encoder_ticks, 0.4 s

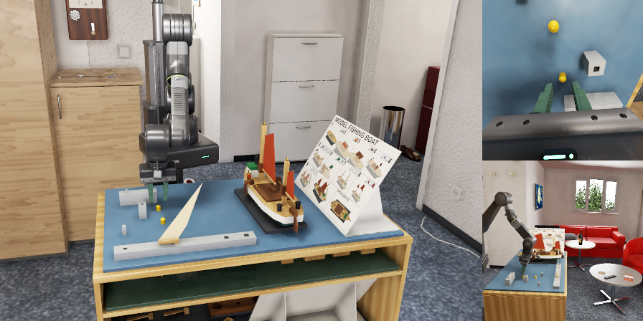R joints 23 53 84 -2 55 -7, 472 -252 65, -20 5 -98, -25 -97 0, 33. Torso joints 480. Base. Camera 1787 -701 713, -81 47 -35, 49 87 3
2309,2649,3008,2023,2670,1968,33,480,0,0,2048

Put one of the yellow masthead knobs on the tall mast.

2309,2661,3012,2023,2654,1968,33,480,0,0,2048
